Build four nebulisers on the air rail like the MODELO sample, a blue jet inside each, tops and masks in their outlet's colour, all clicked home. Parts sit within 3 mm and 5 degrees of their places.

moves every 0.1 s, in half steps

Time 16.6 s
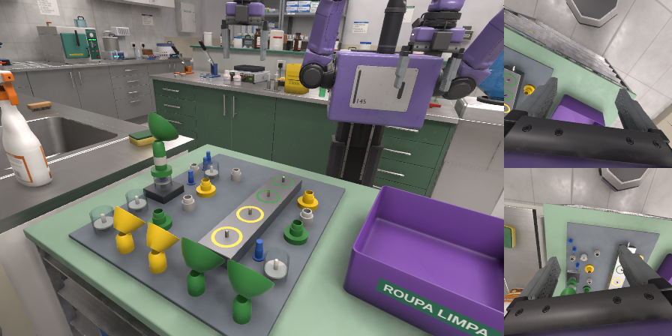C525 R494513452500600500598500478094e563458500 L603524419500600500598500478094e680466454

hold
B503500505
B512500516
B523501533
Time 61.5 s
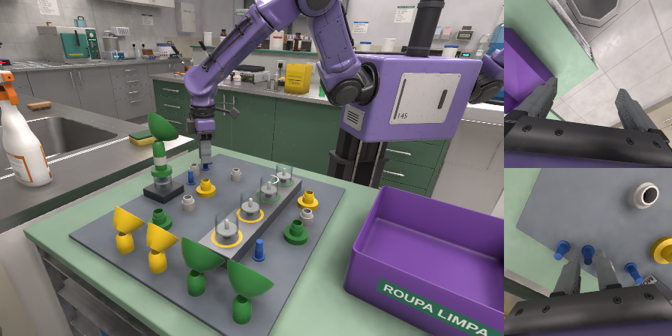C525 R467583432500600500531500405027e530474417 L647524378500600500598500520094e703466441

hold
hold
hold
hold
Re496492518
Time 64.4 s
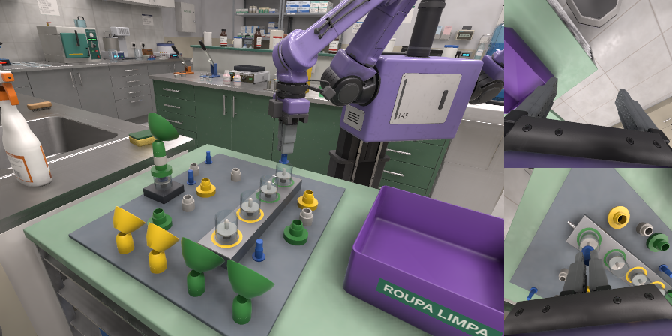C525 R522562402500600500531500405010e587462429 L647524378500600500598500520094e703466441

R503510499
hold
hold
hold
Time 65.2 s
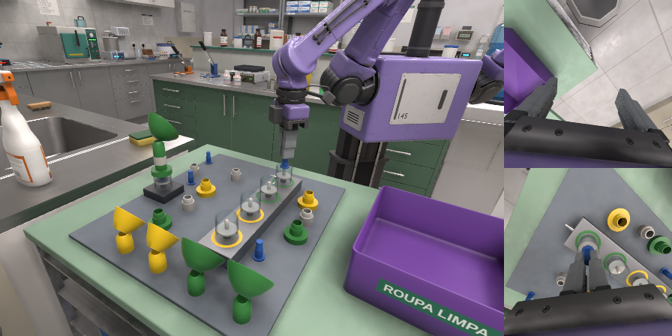C525 R522565402501600500531499405010e585462428 L647524379500600500598500520094e703466441

R500522500
R500526500
R502524501
R500522500
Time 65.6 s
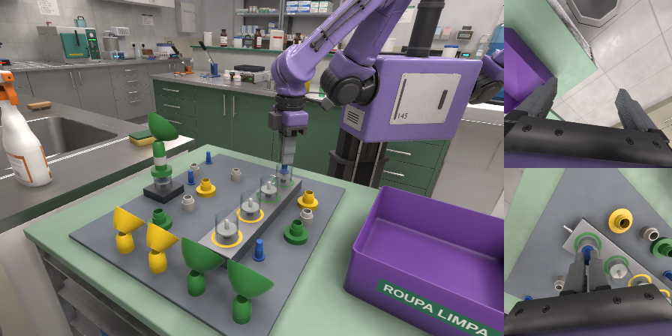C525 R522569402501600499531499405010e583462426 L647524378500600500598500520094e703466441

hold
R500506500
hold
hold
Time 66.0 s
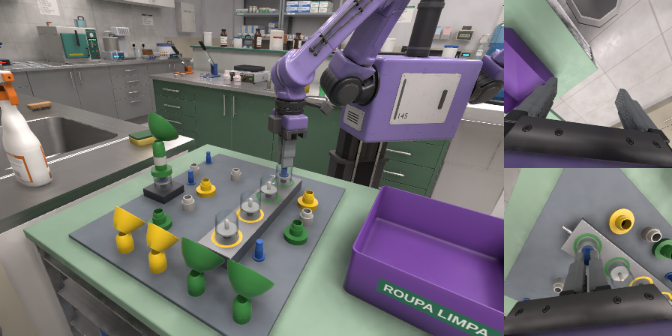C525 R522570402501600499531499405010e582462426 L647524379500600500598500520094e703466441

R500502500500500500514
hold
hold
hold
R499486502
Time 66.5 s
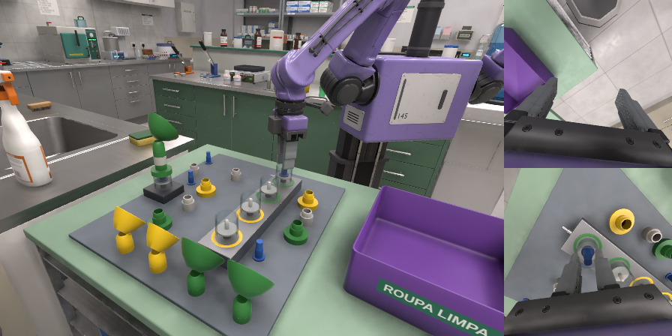C525 R522571401501600499531499405024e582462425 L647524378500600500598500520094e703466441

R497466503
R480450517500500500503
R450446538
R421458561e466492495
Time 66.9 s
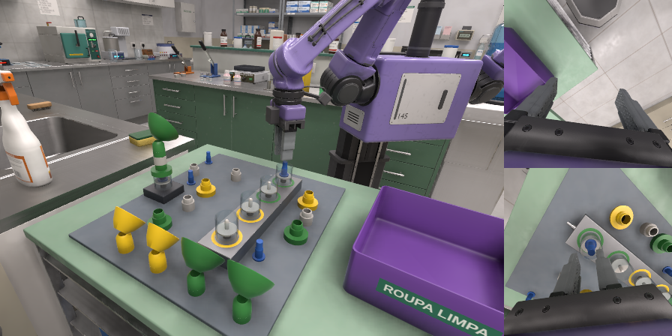C525 R519564404501600499531499405027e583461429 L647524378500600500598500520094e703466441

R399476577e447502464
R389492584e431510446
R384500586e416516441
R383500588501500503500e402512458
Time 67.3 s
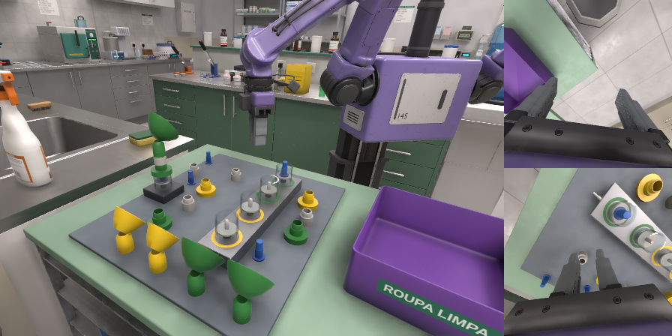C525 R502561416502600499531498405027e572462423 L647525378500600500598500520094e703466441

R384500591e392510476
R384500593e389516481
R384502593503500503500e387520493
R388516586e385530490
